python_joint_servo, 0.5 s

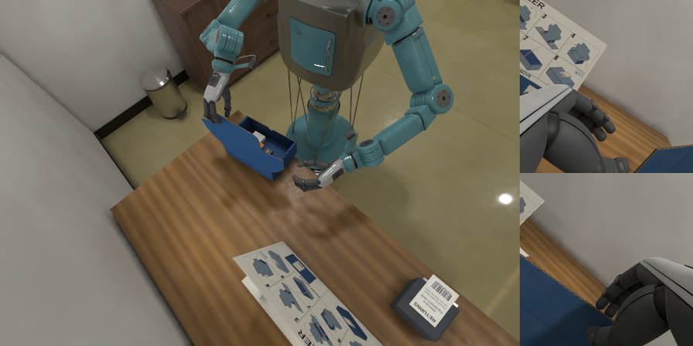R joints 76 11 -53 95 27 -91 58, 599 -11 301, 20 15 -97, 98 3 21, 23, tips 16 28 124, 21 66 125, 4 65 125. L joints 18 49 -15 97 96 -23 34, 567 264 184, 32 -91 -26, -94 -34 2, 34, tips 15 -22 124, 21 -71 125, 4 -72 125. Torso joints 302. Base. Camera 886 517 960, -27 -40 -88, -64 75 -14
right.servo_j([1.326, 0.196, -0.927, 1.656, 0.470, -1.589, 1.007])
right.gripper.move(0.023)
right.move_thumb(0.016, 0.028, 0.124)
right.move_index(0.021, 0.066, 0.125)
right.move_middle(0.004, 0.065, 0.125)
left.servo_j([0.311, 0.856, -0.269, 1.693, 1.684, -0.408, 0.589])
left.gripper.move(0.034)
left.move_thumb(0.015, -0.022, 0.124)
left.move_index(0.021, -0.071, 0.125)
left.move_middle(0.004, -0.072, 0.125)
torso.move(0.302)
base.move(0.000, 0.000, 0.000)

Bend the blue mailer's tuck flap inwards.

right.servo_j([1.294, 0.203, -0.940, 1.661, 0.448, -1.565, 1.014])
right.gripper.move(0.008)
right.move_thumb(0.015, 0.035, 0.124)
right.move_index(0.021, 0.057, 0.125)
right.move_middle(0.004, 0.056, 0.125)
left.servo_j([0.311, 0.856, -0.269, 1.693, 1.684, -0.408, 0.588])
left.move_thumb(0.016, -0.023, 0.124)
